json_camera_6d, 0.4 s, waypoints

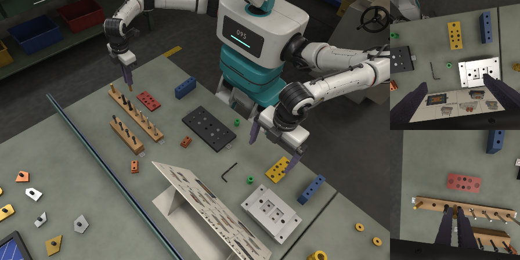R -286 -211 1147, -2 58 81, 68 61 -42, 11. L 234 75 833, -1 58 82, 67 61 -42, 128. Base. Camera 983, 1 -58 -82
{"right": {"position": [-0.286, -0.211, 1.147], "rotation": [0.737, -0.542, 0.404, 0.676, 0.608, -0.418], "gripper": 0.011}, "left": {"position": [0.234, 0.075, 0.833], "rotation": [0.738, -0.549, 0.393, 0.675, 0.606, -0.422], "gripper": 0.128}, "base": [0.000, 0.000, 0.000]}

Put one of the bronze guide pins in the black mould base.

{"right": {"position": [-0.153, -0.149, 1.134], "rotation": [0.737, -0.547, 0.397, 0.675, 0.603, -0.424], "gripper": 0.000}, "left": {"position": [0.234, 0.075, 0.833], "rotation": [0.738, -0.548, 0.393, 0.674, 0.606, -0.422], "gripper": 0.128}, "base": [0.000, 0.000, 0.000]}
